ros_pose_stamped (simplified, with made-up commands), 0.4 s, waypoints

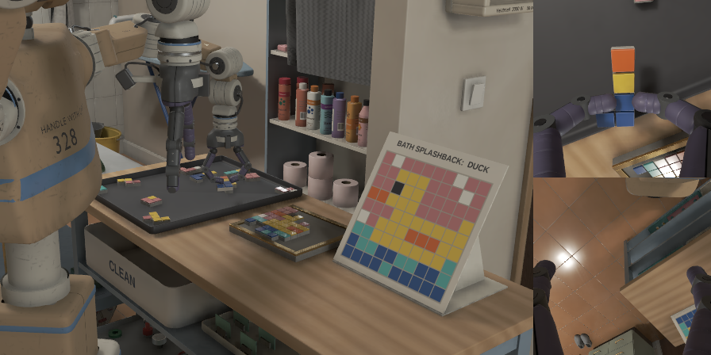R 335 -268 358, 0 0 -100, 0 100 0, 126, tips 0 -74 146, 0 74 147. L 310 523 61, 1 0 -100, 96 29 1, 13, tips 0 17 130, 0 -13 131. Base. Camera 511 -1300 688, -5 95 -32, 100 6 1
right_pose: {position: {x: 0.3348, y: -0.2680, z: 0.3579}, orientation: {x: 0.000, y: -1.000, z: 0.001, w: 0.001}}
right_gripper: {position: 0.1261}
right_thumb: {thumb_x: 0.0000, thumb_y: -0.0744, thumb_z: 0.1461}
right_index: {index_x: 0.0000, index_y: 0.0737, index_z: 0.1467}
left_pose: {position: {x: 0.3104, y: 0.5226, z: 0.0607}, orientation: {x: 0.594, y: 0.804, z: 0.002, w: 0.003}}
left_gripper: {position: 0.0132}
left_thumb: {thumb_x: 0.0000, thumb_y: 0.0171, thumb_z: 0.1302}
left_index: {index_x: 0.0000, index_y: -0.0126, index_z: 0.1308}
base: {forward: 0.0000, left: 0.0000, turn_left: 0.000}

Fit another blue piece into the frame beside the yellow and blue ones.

right_pose: {position: {x: 0.3361, y: -0.2685, z: 0.3574}, orientation: {x: 0.000, y: -1.000, z: 0.000, w: 0.001}}
right_index: {index_x: 0.0000, index_y: 0.0736, index_z: 0.1468}
left_pose: {position: {x: 0.3692, y: 0.4373, z: 0.0711}, orientation: {x: 0.805, y: 0.593, z: -0.002, w: 0.000}}
left_gripper: {position: 0.0000}
left_thumb: {thumb_x: 0.0000, thumb_y: 0.0113, thumb_z: 0.1271}
left_index: {index_x: 0.0000, index_y: -0.0041, index_z: 0.1261}
